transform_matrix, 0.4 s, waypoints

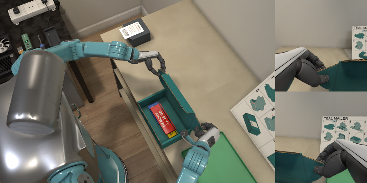R 567 -194 184, 10 66 -75, 99 -15 0, 10, tips 15 33 124, 21 59 125, 4 57 125. L 551 108 185, 23 -63 -74, -94 -34 0, 12, tips 15 -31 124, 21 -58 126, 4 -59 126. Base. Camera 232 -436 1209, 16 43 -89, 89 -44 -6
right matrix: 0.110 0.989 0.098 0.567 0.738 -0.147 0.659 -0.194 0.666 0.000 -0.746 0.184; gripper: 0.010; thumb: 0.015 0.033 0.124; index: 0.021 0.059 0.125; middle: 0.004 0.057 0.125
left matrix: 0.257 -0.939 0.230 0.551 -0.698 -0.345 -0.628 0.108 0.669 0.001 -0.744 0.185; gripper: 0.012; thumb: 0.015 -0.031 0.124; index: 0.021 -0.058 0.126; middle: 0.004 -0.059 0.126
base: 0.000 0.000 0.000

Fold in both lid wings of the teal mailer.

right matrix: 0.109 0.989 0.098 0.567 0.738 -0.147 0.659 -0.194 0.666 0.000 -0.746 0.185; gripper: 0.000; thumb: 0.015 0.037 0.124; index: 0.021 0.051 0.126; middle: 0.004 0.053 0.126
left matrix: 0.257 -0.939 0.230 0.551 -0.697 -0.344 -0.628 0.108 0.669 0.001 -0.743 0.185; gripper: 0.000; thumb: 0.015 -0.041 0.125; index: 0.021 -0.051 0.126; middle: 0.004 -0.051 0.126
